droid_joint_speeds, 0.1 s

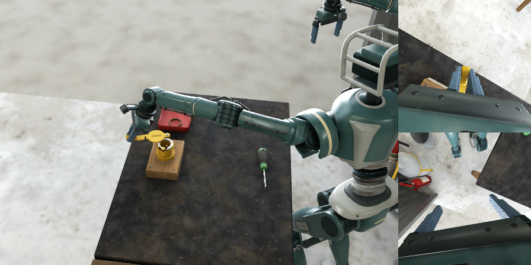R joints 152 20 -120 80 -35 100 -132, 404 -107 1215, 0 0 -100, 0 100 0, 110. L joints -41 122 9 53 -71 59 53, 462 732 976, 15 44 -89, 95 -31 0, 17. Torso joints 325. Base. Camera -789 1152 2204, 64 -37 -68, -48 -88 2

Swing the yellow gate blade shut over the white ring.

[0.00, -0.01, 0.00, -0.01, 0.00, 0.00, 0.00, 0.00, -0.05, -0.07, -0.06, -0.35, 0.35, 0.57, 0.54, 1.00, 0.000, -0.001, 0.002, 0.01]
